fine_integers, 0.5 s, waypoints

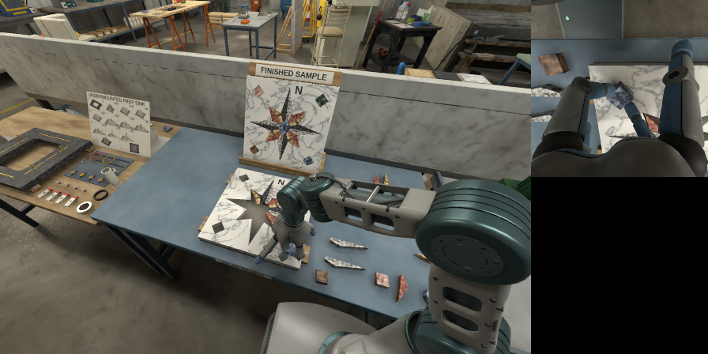R 315 205 56, -1 -1 -100, 71 71 -1, 30, tips 0 -23 156, 109 0 150, 0 26 156, -97 0 155. Base. Camera 16 187 693, 65 21 -73, 30 -95 0
31527,20483,5567,-12008,-29018,206,2997,0,-2264,15625,10885,0,15038,0,2633,15624,-9745,0,15547,0,0,0

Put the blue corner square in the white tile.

31502,20508,5079,-12012,-29018,195,1526,0,-1557,15241,10933,0,15038,0,1412,15135,-9839,0,15516,24,0,-4
